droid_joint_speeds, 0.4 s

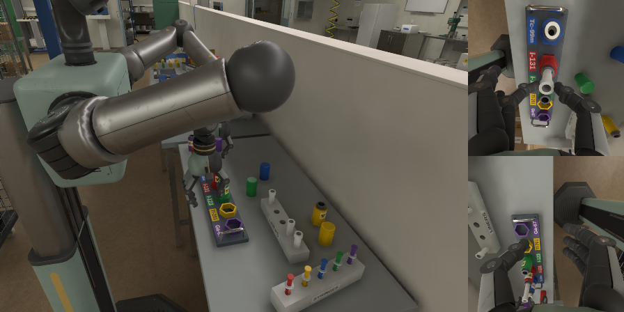R joints 115 25 -105 140 -70 11 21, 324 -87 220, 0 0 -100, -100 -7 0, 57, tips 0 -38 145, 23 36 146, 0 37 147, -23 36 146. L joints 117 46 -125 127 -67 8 -12, 412 225 170, -4 -2 -100, 100 2 -4, 20, tips 0 21 144, 23 -78 145, 0 -17 146, -23 -80 144. Torso joints 823. Base. Camera 248 -739 721, 20 85 -49, 98 -22 2

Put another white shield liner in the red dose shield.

[0.00, 0.00, 0.00, 0.00, 0.00, 0.00, 0.00, 0.55, 0.000, 0.000, 0.000, 0.000, 0.000, 0.000, 0.000, 0.000, 0.000, 0.000, 0.000, 0.000, -0.31, -0.01, 0.01, -0.11, 0.07, -0.25, -0.08, 0.96, 0.000, 0.000, 0.000, 0.000, 0.000, 0.000, 0.000, 0.000, 0.000, 0.000, 0.000, 0.000, -0.001, 0.000, 0.000, 0.000]
